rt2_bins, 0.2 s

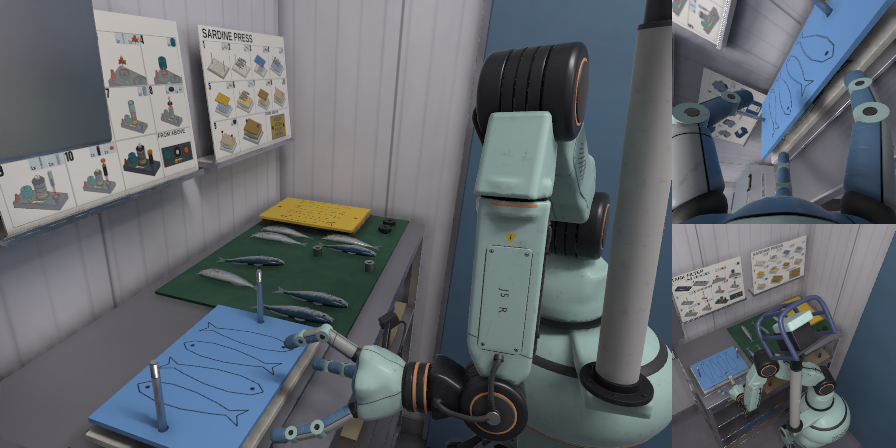R 323 385 978, 99 3 -17, -17 0 -99, 123, tips 0 -46 145, 71 38 148, -71 40 147. Base. Camera 123 815 1381, 31 -88 -36, -94 -35 4

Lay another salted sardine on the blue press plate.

0 128 128 128 128 128 128 31 128 127 128 128 128 128 128 128 128 128 128 128
